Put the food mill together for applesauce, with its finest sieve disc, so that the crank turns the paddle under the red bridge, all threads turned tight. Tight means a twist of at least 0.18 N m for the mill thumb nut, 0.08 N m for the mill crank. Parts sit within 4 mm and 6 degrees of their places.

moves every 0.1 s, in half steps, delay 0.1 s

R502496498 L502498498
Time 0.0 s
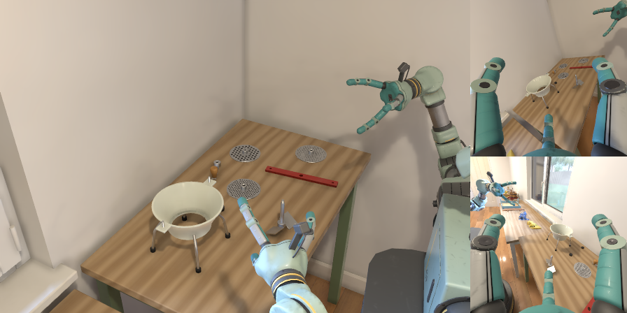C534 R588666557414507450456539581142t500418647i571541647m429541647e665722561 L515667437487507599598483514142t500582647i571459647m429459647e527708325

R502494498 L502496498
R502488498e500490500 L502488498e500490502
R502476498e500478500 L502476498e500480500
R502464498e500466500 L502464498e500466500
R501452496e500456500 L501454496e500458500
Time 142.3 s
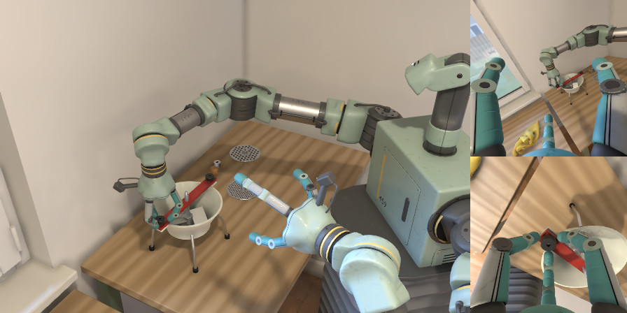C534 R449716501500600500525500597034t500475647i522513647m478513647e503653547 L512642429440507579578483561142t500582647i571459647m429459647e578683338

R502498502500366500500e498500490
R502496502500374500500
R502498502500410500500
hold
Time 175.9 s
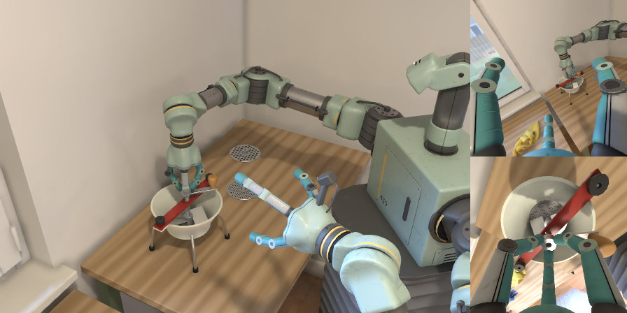C534 R464710525500600500587500451019t500483646i515509645m485509646e514657574 L513642429440507579578483561142t500582647i571459647m429459647e578683338

R502510502500636500500
R502510502500634500500
R502510502500634500500i469486479m530480477
R502510502500634500500
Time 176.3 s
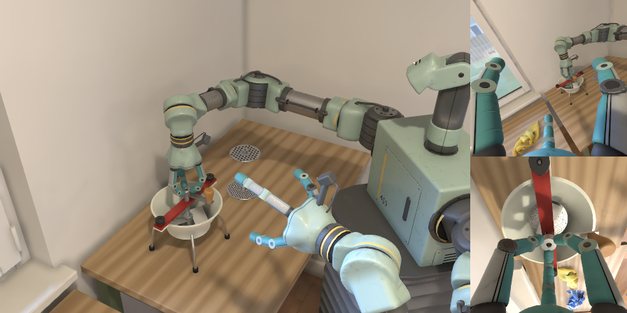C534 R465710524500600500527500404019t500483646i515509645m485509646e514661574 L513642429440507579578483561142t500582647i571459647m429459647e578683338

R500510502500636500500
R500510502500636500500
R500510502500636500500
R503510504502628500500
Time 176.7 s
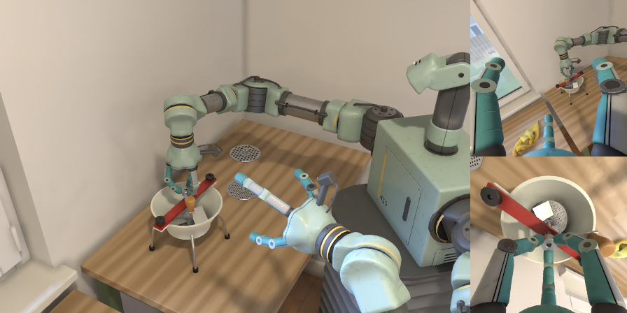C534 R464710524500600499451499413019t500483646i515509645m485509646e513665574 L513642429440507579578483561142t500582647i571459647m429459647e578683338

R503510504502592500500
hold
hold
hold
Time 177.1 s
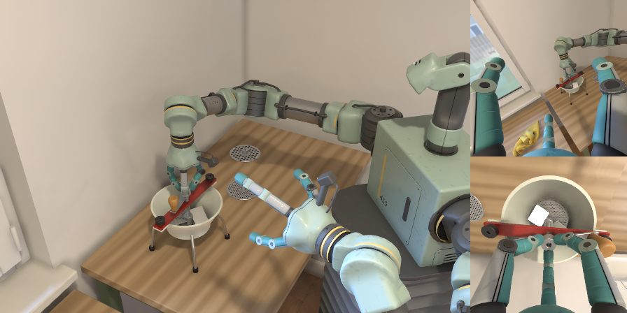C534 R464710524500600500416500446019t500483646i515509645m485508646e513668573 L513642429440507579578483561142t500582647i571459647m429459647e578683338

hold
R502502502t500519490i476489486m523484484
R502494502t500507497i491496496m509494496
R502492502500498500500t500499500i501500500m499500500
R502492502500486500500t500498500i502501500m498501500
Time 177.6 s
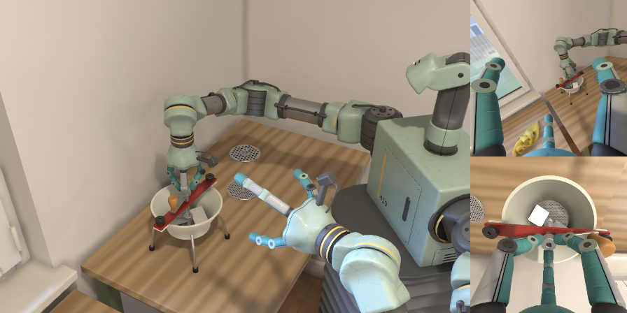C534 R464710525500600500415500447020t500482646i516509646m484509646e513668573 L512642429440507579578483561142t500582647i571459647m429459647e578683338

R502492502500450500500t500497500i502501500m498501500
R504492501500410500500t500497499i502502499m497501499
R504494499500382500500t500496500i504502500m496502500
R502496500500370500500
